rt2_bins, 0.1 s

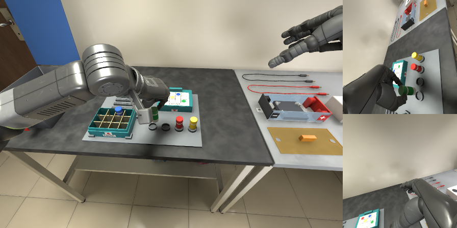R 498 -228 312, 50 55 -67, 81 -58 13, 96, tips 15 -12 123, 21 106 124, 4 106 125, -13 107 122, -28 104 102. L 528 54 111, 26 16 -95, -60 80 -3, 10, tips 15 -28 124, 16 -63 125, 6 -43 66, -10 -41 58, -22 -41 53. Camera 184 -2 437, 70 0 -71, 0 -100 0

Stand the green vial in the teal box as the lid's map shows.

0 128 128 128 128 128 128 0 128 128 128 128 128 128 128 128 128 128 128 128 128 128 128 125 145 128 128 128 141 255 128 128 128 128 128 128 128 128 128 128 128 128 128 128 127
